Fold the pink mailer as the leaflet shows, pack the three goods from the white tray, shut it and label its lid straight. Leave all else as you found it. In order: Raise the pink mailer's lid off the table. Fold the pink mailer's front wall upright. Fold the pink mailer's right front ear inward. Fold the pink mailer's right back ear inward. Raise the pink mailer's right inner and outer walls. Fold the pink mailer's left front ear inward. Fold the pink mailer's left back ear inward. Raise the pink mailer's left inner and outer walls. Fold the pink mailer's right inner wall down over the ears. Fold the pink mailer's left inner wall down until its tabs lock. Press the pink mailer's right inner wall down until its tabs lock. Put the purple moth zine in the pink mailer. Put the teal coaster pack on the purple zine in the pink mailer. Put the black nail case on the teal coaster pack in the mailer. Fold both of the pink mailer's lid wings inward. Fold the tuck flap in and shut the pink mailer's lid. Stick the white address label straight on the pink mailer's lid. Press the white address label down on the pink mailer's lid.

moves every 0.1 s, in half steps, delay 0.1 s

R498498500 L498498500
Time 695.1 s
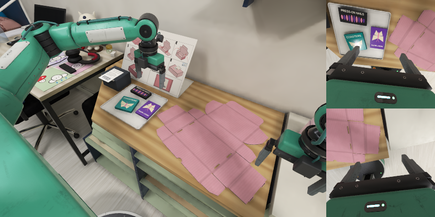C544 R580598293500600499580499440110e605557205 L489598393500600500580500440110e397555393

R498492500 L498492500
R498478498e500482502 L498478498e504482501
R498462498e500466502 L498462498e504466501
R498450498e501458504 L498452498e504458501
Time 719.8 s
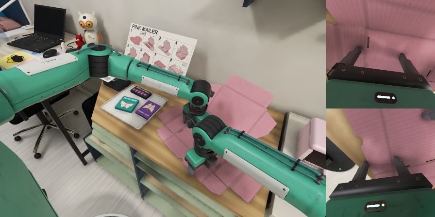C544 R537638319504600502584496554068e588565244 L538639362507600506561500421104e446566380

hold
R509504507512504500500
R507502507519502505500
R507502507521500507500
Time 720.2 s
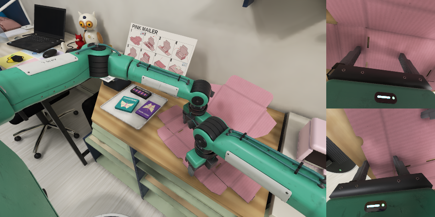C544 R537638319501600506584496554066e589566243 L538639362507600506561500421104e446566380

R507502509519494507500
R504502513514482502500
R502502514509470495500
R502498512507476493500
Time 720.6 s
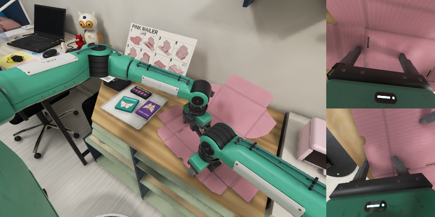C544 R536637320495599515581495559065e591567236 L538639362507600506561500421104e446566380

R505492509507490493500
R509486507509498491500
R507480507509500491500e502480502
R507476509507500491500e504480501
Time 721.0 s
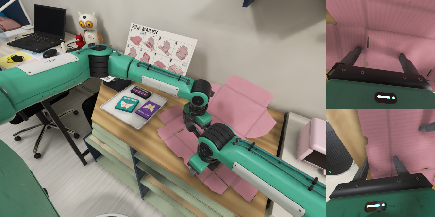C544 R536636320498598519574489567065e591566236 L538639362507600506561500421104e446566380

R509474509507500491500
R510474512507502491500
R512474512
R516474515502504498500
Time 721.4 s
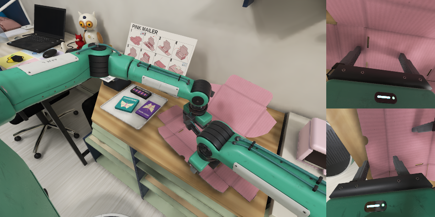C544 R537632321503597522573483566066e591563236 L538639362507600506561500421104e446566380

R522476517502508502500
R529478523499510504500
R534482528499510506500
R542488533497510508500
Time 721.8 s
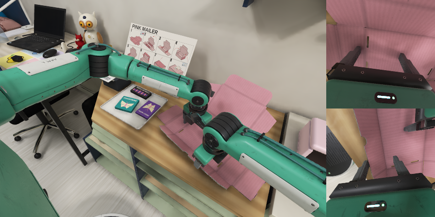C544 R540627323501598521576486564066e591561236 L538639362507600506561500421104e446566380

R545494533495508509500
R554502541497506506500
R547508536495502503500
R540514530
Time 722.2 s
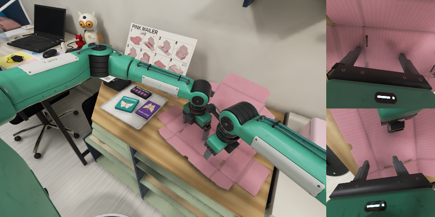C544 R551626331495599516580494559064e591561237 L538639362507600506561500421104e446566380

R533524525e496504516
R524530518e496506514
R514530512e494516513
R507520505
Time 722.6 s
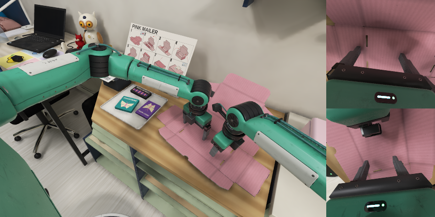C544 R557632335495599515580495560064e590562240 L538639362507600506561500421104e446566380

hold
hold
hold
R473478478500496498500 L495528495
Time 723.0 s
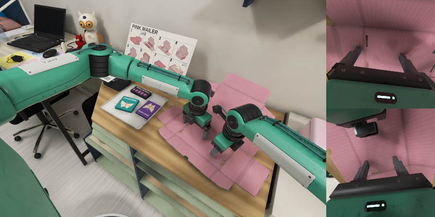C544 R558633336495599516580494559064e590564240 L538639362507600506561500421104e446566380

R446460453503492496500
R432464443505486493500 L495530495
R432486443508480489500e508486477
R439506452510480485500e504494486
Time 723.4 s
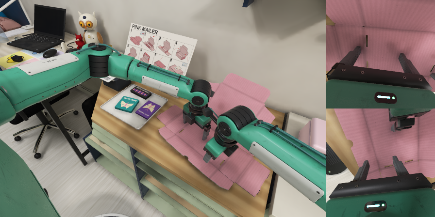C544 R547627326498598518575489565064e591561236 L538639362507600506561500421104e446566380

R456520467510484485500e501512492
R476534484510490487500e498520500
R496538499507496491500
R502526502505498495500
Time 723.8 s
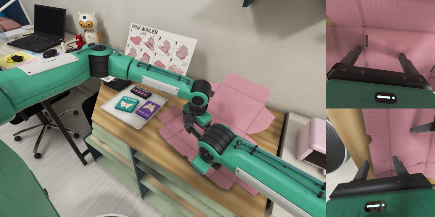C544 R539633320506596526566477571064e592562234 L538639362507600506561500421104e446566380

hold
R500500500
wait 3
R500502502
hold
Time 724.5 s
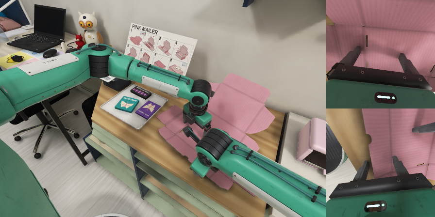C544 R539635320507596528566475571064e591564234 L538639362507600506561500421104e446566380

hold
R500500500
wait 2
R508500511502500498500
R515498519503500496500
R513496518503500496500
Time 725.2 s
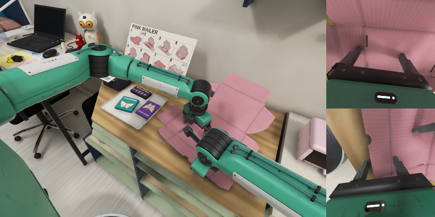C544 R540635321508596528565474571064e591564234 L538639362507600506561500421104e446566380

R510494512505500497500
R509486509505500495500
R509480509
R510476512503500496500
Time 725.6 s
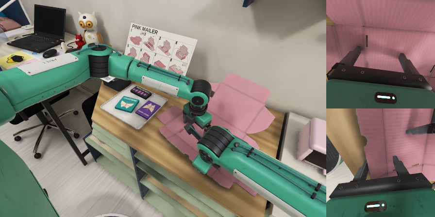C544 R542634323510595530565471570064e591564235 L538639362507600506561500421104e446566380

R510476512
R512476512497502504500
R516476515492504511500
R522480517489506517500
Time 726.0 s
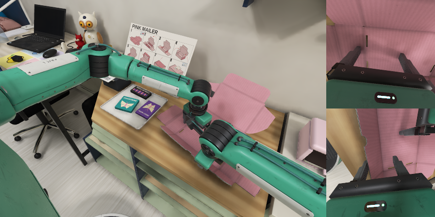C544 R544629325510595529565471570064e592561235 L538639362507600506561500421104e446566380

R527484522489506519500
R532490527487506520500
R538496532485506518500
R543504537488504510500
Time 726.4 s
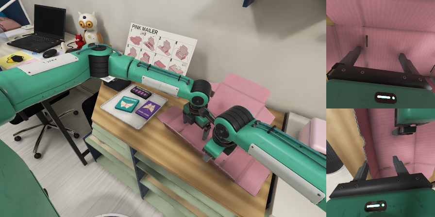C544 R548626329500597522570484569065e591560236 L538639362507600506561500421104e446566380

R544510541493502503500e491498531
R543520539
R535526534500500498500
R525532524
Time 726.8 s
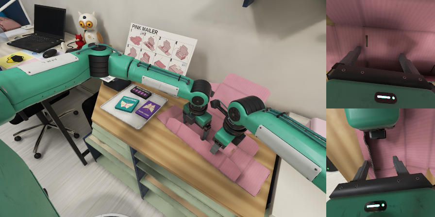C544 R557628337493599515573495568065e590560242 L538639362507600506561500421104e446566380

R520534517
R516534515 L495530493
L495530493
R513526510505500495507
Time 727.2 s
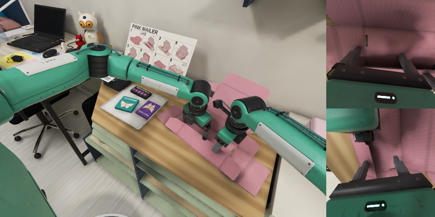C544 R559630339492599513573497569067e589562245 L538639362508600506561500421104e446566380

hold
hold
hold
hold
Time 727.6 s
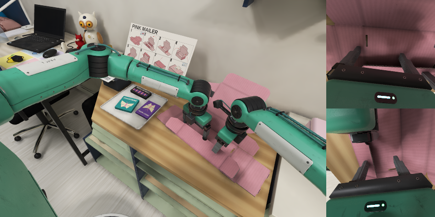C544 R560631340491599512573499569068e588563245 L538639362507600506561500421104e446566380

R509520507
hold
hold
hold
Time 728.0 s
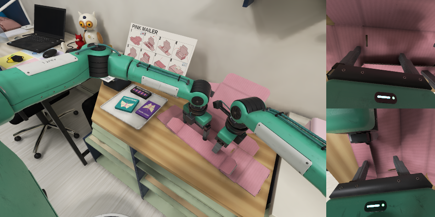C544 R560632340492599512573498569067e588563245 L538639362507600506561500421104e446566380

hold
hold
hold
hold
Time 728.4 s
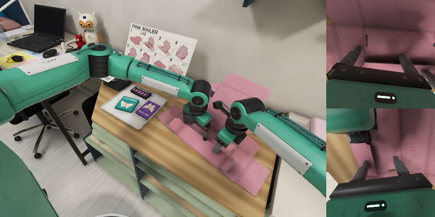C544 R560632340492599513573497569066e588563245 L538639362507600506561500421104e446566380

hold
hold
hold
R485474479
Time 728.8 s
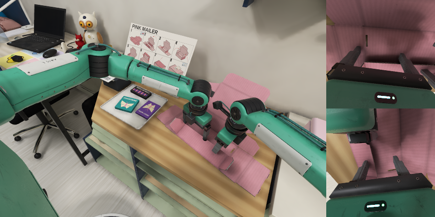C544 R560632340492599513573497569066e588563245 L538639362507600506561500421104e446566380

R467438452505504497490
R460426431500512500500e518462450
R469436424498524502500e516464446
R486466431495544505500e512482449
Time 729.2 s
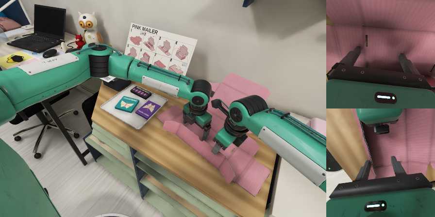C544 R556624333494599515574495567056e591558237 L538639362507600506561500421104e446566380

R503490444493564509500e509496455
R508502449492572511500e506500458
R508506451493572509500
R510504451493572509500
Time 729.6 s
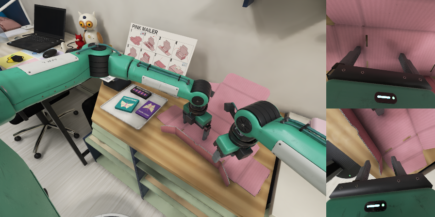C544 R554618320494599513594501535056e594555226 L538639362507600506561500421104e446566380

R510504451492574511500
R508504451492574511500
R508504451491574509500e503498454
R507506453491572509500e500498458
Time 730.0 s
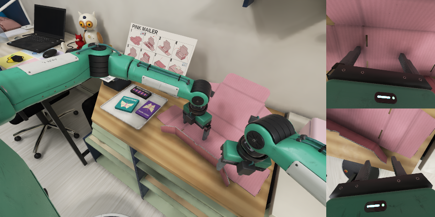C544 R556619309493599512598509481056e595557216 L538639362507600506561500421104e446566380

R509516457493568509500e498508457
R511552467495552507500e497522469
R516582486497532504500e498530488
R540564516498514502500
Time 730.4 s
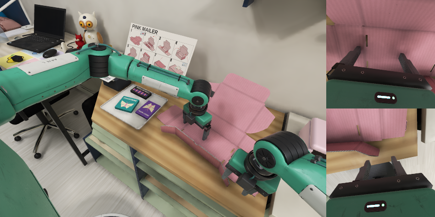C544 R558625298491599510573513433056e594558207 L538639362507600506561500421104e446566380

R560526544
R556504567
R534502582
R499500587
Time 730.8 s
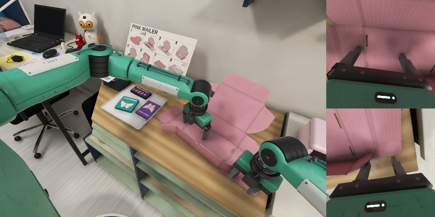C544 R569633306491599510568514428056e594562212 L538639362507600506561500421104e446567380

R467500582
R437500557e489504573
R422500531e490502553
R446498512e493502529
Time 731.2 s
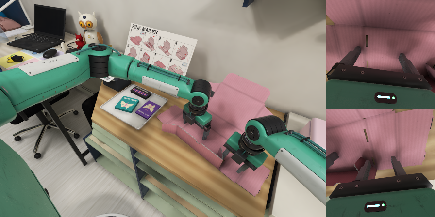C544 R563633322491599509568513428056e593564229 L538639362507600506561500421104e446566380

R482494501e499498508
R520456499
R546420501500500500496
R576422506502500502500
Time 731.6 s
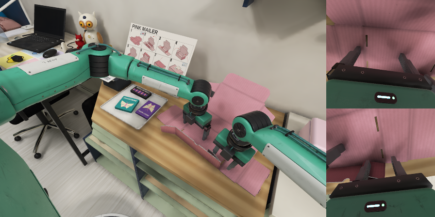C544 R558630324491599510568513428056e592562231 L538639362507600506561500421104e446566380

R595454511503500505500
R609482513505500507500
R615498518507500509500e501504496
R613510527507500509500e498506516
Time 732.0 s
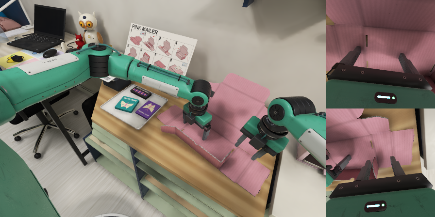C544 R577618326488599512568517429052e593558227 L538639362507600506561500421104e446566380

R609516541506500511500
R599520556504500513500
R584528559502500510500
R550560542497500504500
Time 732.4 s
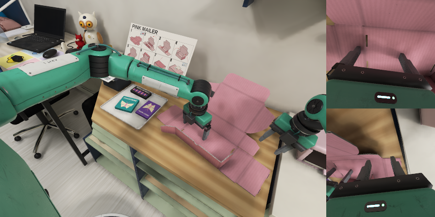C544 R601621334479596517566526430052e592561234 L538639362507600506561500421104e446567380

R512586512495500495500
R473562478498500490500e503520478
R448520458504502488500e519496430
R434500454510502487500e521492416
